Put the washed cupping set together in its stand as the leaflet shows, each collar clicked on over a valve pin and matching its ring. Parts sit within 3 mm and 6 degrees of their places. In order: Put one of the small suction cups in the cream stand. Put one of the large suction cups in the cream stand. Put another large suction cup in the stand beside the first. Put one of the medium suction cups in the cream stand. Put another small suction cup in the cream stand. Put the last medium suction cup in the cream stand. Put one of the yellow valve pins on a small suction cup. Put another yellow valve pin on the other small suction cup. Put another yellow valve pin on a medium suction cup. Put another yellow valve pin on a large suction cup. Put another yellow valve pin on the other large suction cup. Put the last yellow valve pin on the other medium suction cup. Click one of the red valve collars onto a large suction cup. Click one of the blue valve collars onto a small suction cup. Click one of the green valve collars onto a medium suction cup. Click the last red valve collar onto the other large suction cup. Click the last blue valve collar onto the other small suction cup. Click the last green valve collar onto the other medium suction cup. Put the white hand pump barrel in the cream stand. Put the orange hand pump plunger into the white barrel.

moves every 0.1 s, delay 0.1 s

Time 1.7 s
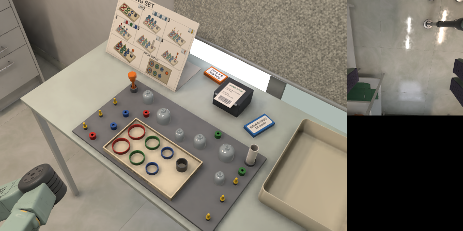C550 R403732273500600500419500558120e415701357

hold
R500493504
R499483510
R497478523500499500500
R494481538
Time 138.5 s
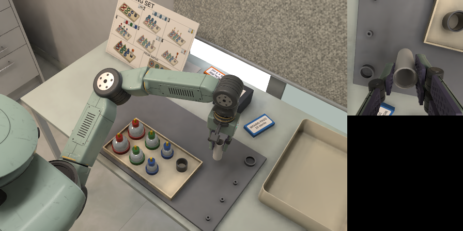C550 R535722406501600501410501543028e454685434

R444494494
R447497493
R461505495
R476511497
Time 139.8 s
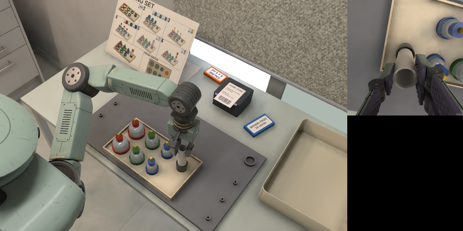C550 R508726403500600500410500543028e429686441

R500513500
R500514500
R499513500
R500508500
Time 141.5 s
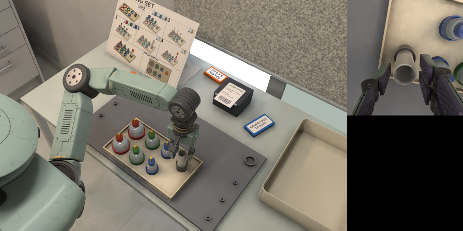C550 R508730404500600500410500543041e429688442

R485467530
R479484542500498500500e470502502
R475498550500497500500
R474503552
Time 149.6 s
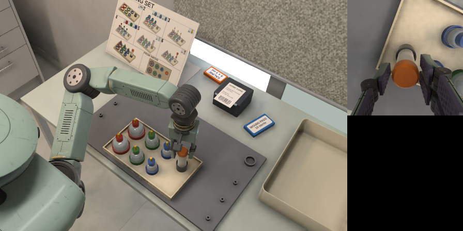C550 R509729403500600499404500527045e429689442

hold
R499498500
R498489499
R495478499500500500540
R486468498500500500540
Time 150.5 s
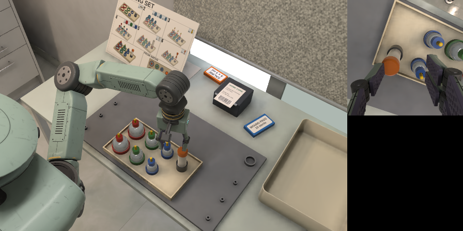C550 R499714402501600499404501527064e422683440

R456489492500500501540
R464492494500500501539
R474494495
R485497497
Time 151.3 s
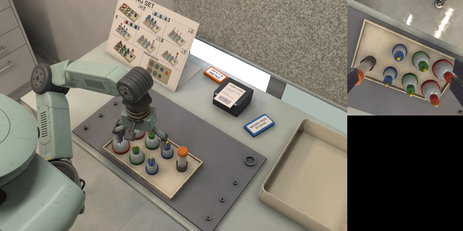C550 R477707398500600500404500527120e406683439

hold
hold
hold
hold
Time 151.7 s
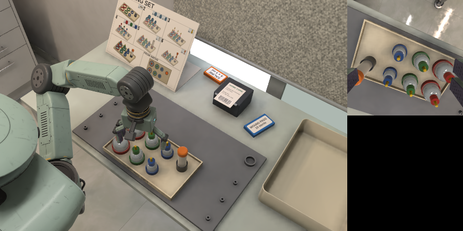C550 R477707398500600500404500527120e406683439

hold
hold
hold
hold
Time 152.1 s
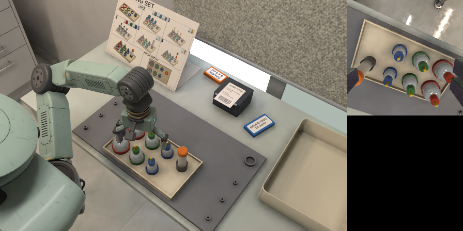C550 R478707398500600500404500527120e406683439

done
